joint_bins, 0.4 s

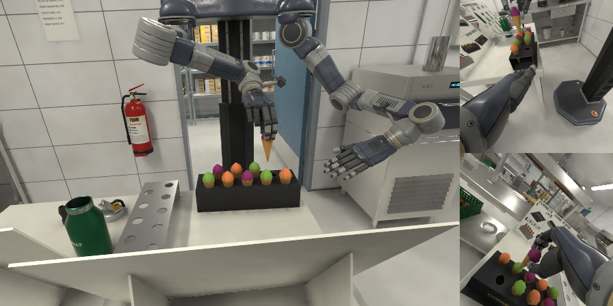R joints 2 86 -115 113 20 -96 119, 428 42 198, 40 4 -92, 91 8 40, 28, tips 15 24 124, 23 67 125, 6 67 126, -10 42 57, -22 42 52. L joints 60 43 -55 57 75 -110 -77, 383 320 57, -44 -14 -89, -25 97 -3, 28, tips 55 -104 74, 26 -140 101, 5 -154 102, -17 -145 97, -40 -123 85. Torso joints 691. Base. Camera 1067 -94 434, -91 4 -40, 7 100 -4

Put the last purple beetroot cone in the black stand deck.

111 111 117 115 116 123 139 36 128 128 128 128 128 128 128 128 128 128 128 128 128 128 128 128 128 128 128 128 128 128 75 128 128 128 128 128 128 128 128 128 128 128 128 128 128 128 128 128 128 128
